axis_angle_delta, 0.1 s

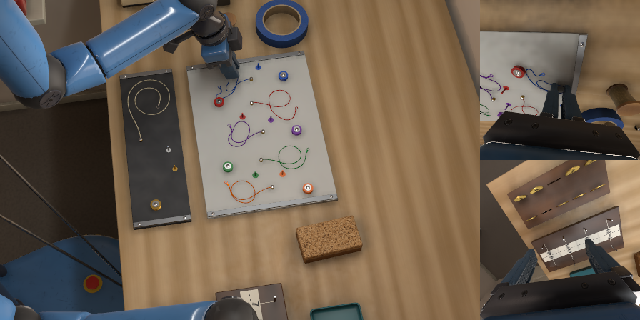R 482 -187 93, 0 0 -100, 0 100 0, 94. L 424 440 15, 25 1 -97, -5 100 0, 12. Base. Camera 538 -501 1372, -5 47 -88, 100 7 -2

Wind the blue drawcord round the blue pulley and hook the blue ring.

right position: 0.0 0.0 0.0
left position: 0.4 0.1 0.9; rotation: 0.10 -0.41 -0.91 1.7
base: 0.0 0.0 0.0
